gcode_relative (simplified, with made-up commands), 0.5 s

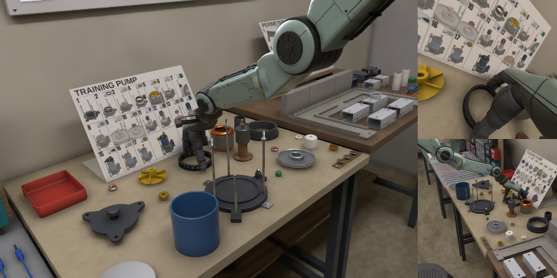R 784 31 23, 2 0 -100, 98 -20 2, 115, tips 19 -13 147, 30 125 149, 8 126 150, -13 48 80. Base. Camera -79 508 516, 78 -48 -40, -54 -84 -6

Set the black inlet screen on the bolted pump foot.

G91 G1 X0.0 Y0.0 Z0.0 A0.0 B0.0 C0.0 S98.3
M100 (thumb) 0.0 5.1 1.6
M100 (index) 0.3 -7.2 0.7
M100 (middle) -0.1 -4.7 -0.1
